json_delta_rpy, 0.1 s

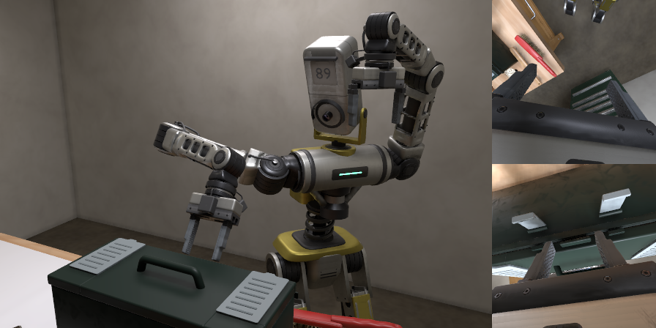R 302 -481 209, 42 -42 -80, 70 71 0, 64. L 275 -51 468, 0 0 -100, 0 100 0, 110. Camera 1093 -651 614, -92 31 -25, 32 95 0

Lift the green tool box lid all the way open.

{"right": {"position": {"x": 1.3, "y": -1.3, "z": -1.9}, "rotation": {"roll": -0.2, "pitch": 0.0, "yaw": -0.3}}}
